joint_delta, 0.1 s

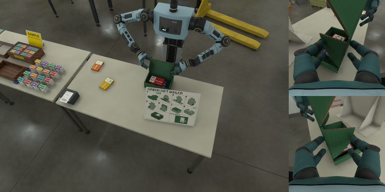R joints 12 77 -56 129 128 -10 8, 355 -103 974, 36 83 -42, 91 -40 -2, 61, tips 19 -38 131, 19 39 131, -19 38 131, -19 -38 131. L joints -28 56 -11 131 92 -29 31, 351 107 976, 40 -82 -41, -90 -44 1, 59, tips 18 38 131, 19 -37 131, -19 -38 131, -19 38 131. Torso joints 794. Base. Camera 1439 325 2190, -51 -24 -83, -36 93 -4

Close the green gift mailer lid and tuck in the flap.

R402510629456618385372499t500500500i500500501m500500500r500500500 L485509558460635419372501t500500500i500499500m500500500r500501500 B500500500
